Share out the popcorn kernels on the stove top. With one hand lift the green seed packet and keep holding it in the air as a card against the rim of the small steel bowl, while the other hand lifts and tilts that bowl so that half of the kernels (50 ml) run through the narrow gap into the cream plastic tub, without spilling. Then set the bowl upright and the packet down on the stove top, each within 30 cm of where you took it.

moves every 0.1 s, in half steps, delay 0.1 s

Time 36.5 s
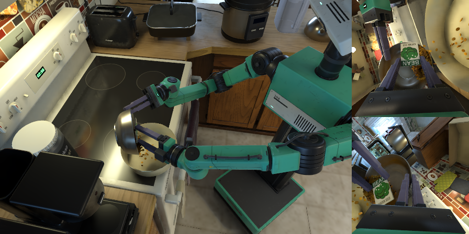C551 R453636368441471425457432560006e547681446 L459656360418510557495597476054e578627323

hold
R504496498498498499500
R489498494501498486500
R476500492504500472500
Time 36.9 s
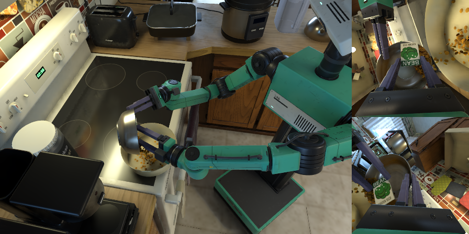C551 R454636368443467425461431560006e549684443 L459656360418510557495597476054e578627323

R470502492506500466500
R471504495507500468500
R482504501505502481500
R496498502500502493500
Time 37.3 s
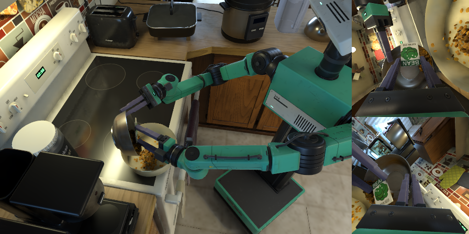C551 R449637366439481424448437558006e540671454 L459656360418510557495597476054e578627323

R504496501
hold
hold
hold
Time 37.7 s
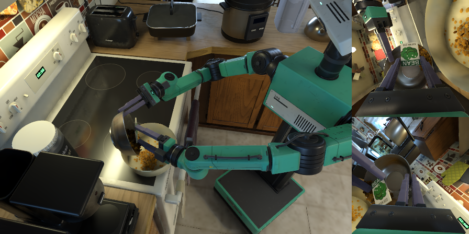C551 R447637367437486424444440558006e539668456 L459656360418510557495597476054e578627323

hold
hold
hold
R520490500498498516500
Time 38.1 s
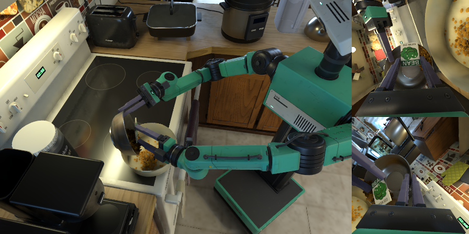C551 R447637367437485424444440558006e539668456 L459656360418510557495597476054e578627323

R535488504494500531500
R541490506492500537500
R536492505492500534500 L504496498
R510496500497500508500
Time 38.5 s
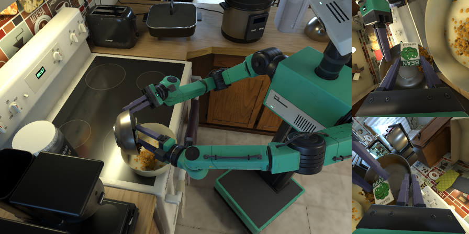C551 R452636368441473424456433559006e546680447 L459656360418510557495597476054e578627323

R481500495501500478500
R468502493506500466500
R468504496507500465500
R482502501504502478500
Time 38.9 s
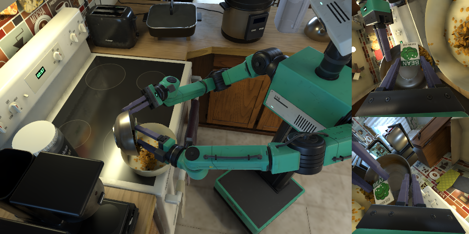C551 R450636367439478424450436559006e543676450 L459656360418510557495597476054e578627323

hold
hold
hold
R503498500
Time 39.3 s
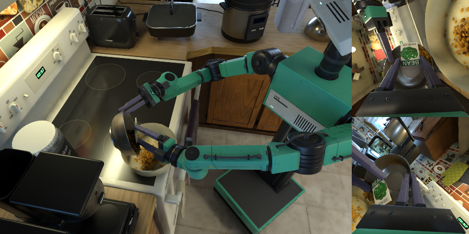C551 R447637367437485424445440558006e539669455 L459656360418510557495597476054e578627323

hold
hold
hold
R520490500496498515500
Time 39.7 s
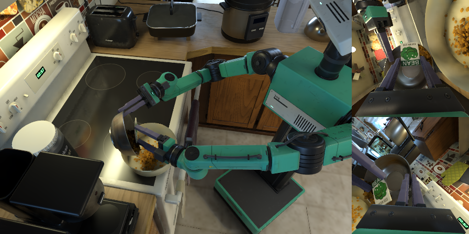C551 R447637367437485424445440558006e539669455 L459656360418510557495597476054e578627323

R535486504494498531500e536570450
R538490506493500535500e545574439
R532492507492502530500e539558439
R510496500498500506500e507514480
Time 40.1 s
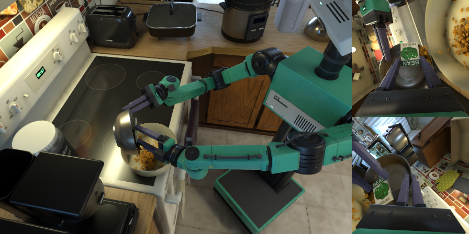C551 R452636368441473424455433559006e545679448 L459656360418510557495597476054e578627323

R485500493503500482500 L504498501
R472502494506500469500
R471504495506500466500
R483502499504500478500
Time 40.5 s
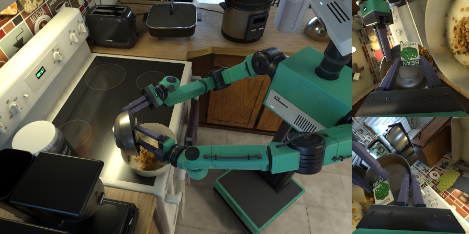C551 R450636367439478424450436558006e542675451 L459656360418510557495597476054e578627323

R496500502
hold
hold
hold
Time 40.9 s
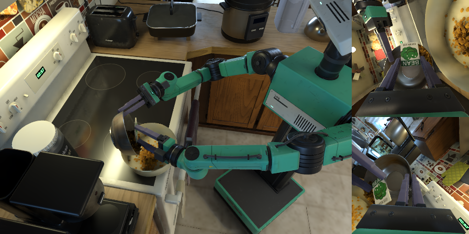C551 R447637367437486423444440557006e539668456 L459656360418510557495597476054e578627323

hold
hold
hold
hold
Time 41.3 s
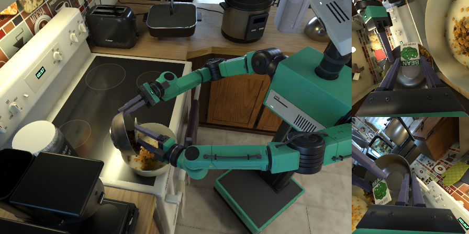C551 R447637367437486423444440557006e539668456 L459656360418510557495597476054e578627323

R500498497499500494500
R494502495501500488500
R485506493503500480500
R478510493505500471500 L506496499
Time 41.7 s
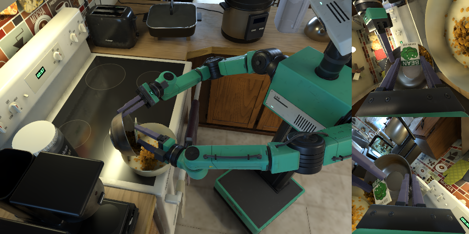C551 R446638366437489423442442557006e537665457 L459656360418510557495597476054e578627323

R474512495507500468500 L512492501
R473514499507502465500 L523484503
R473516502508502463500 L536474505502500501500
R476516502508502463500e474458475 L548468504
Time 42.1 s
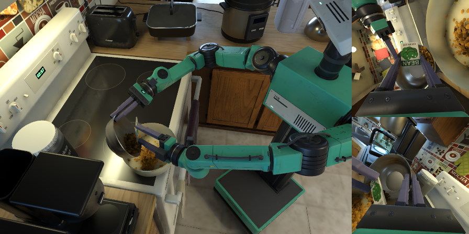C551 R441641364437505423431453554006e531648460 L460655360418510556495597476054e579625320

R477514500507502465500e474472468 L552468502507496498500
R477516497506502462500e473476459 L550476493512492494500
R480512497505500464500e473480454 L547486485519488489500
R484512495507500465500e475484448 L545492477524484485500
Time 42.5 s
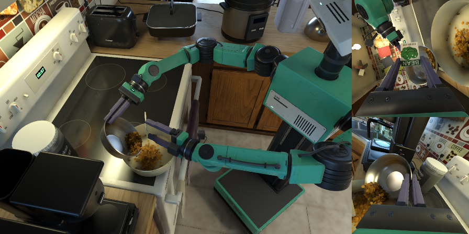C551 R434646364441529424419473552006e526640454 L470649360416509553498598480054e587619308

R486508495507502465500 L545498474527482485500
R490506497507502465500 L545498474528482486500
R492506507506502466500 L545500477528480486500
R499506522506504469500 L545500477527480485500
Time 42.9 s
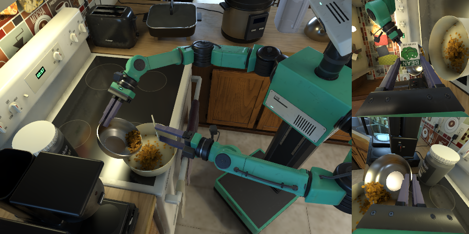C551 R430648364451546426415491551006e521635442 L478648355411509545509600497054e596626296

R512510550505504474500 L544498473527480485500e544592476
R523512578503504477500 L545498474527480485500
R528516598503504477500 L545498474525480487500
R532518606503504477500 L545498474525480487500
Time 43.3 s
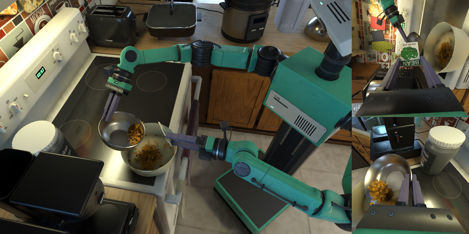C551 R431651373462560429416509553006e520632441 L488648349406513532521595522054e605645290

R532520606503506480500 L545500471527480485500
R535520602503506480500 L543500470527478485500
R533524601503504480500 L544500473527478485500
R531532597502504481500 L545500474527480485500
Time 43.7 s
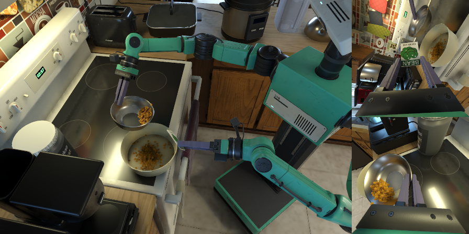C551 R436656394469566432420520556006e524633452 L496649344404518522525588540054e613652288

R529550588502504484500 L544500476527480485500
R526562575504504485500 L544500476527480485500
R519568550503502490500 L544500476527480485500
R512566527 L545502474528478484500
